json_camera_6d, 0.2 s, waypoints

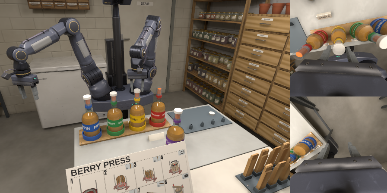R -602 2 929, -2 90 44, -99 -9 14, 60. L -47 -42 1064, -2 90 44, -100 2 -8, 51. Base. Camera 1447, 2 -90 -43
{"right": {"position": [-0.602, 0.002, 0.929], "rotation": [-0.165, 0.431, -0.887, -0.986, -0.086, 0.141], "gripper": 0.060}, "left": {"position": [-0.047, -0.042, 1.064], "rotation": [0.083, 0.436, -0.896, -0.996, 0.021, -0.082], "gripper": 0.051}, "base": [0.000, 0.000, 0.000]}

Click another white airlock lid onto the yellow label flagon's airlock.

{"right": {"position": [-0.602, 0.002, 0.929], "rotation": [-0.165, 0.430, -0.888, -0.986, -0.087, 0.141], "gripper": 0.060}, "left": {"position": [-0.047, -0.042, 1.064], "rotation": [0.084, 0.437, -0.896, -0.996, 0.022, -0.082], "gripper": 0.054}, "base": [0.000, 0.000, 0.000]}
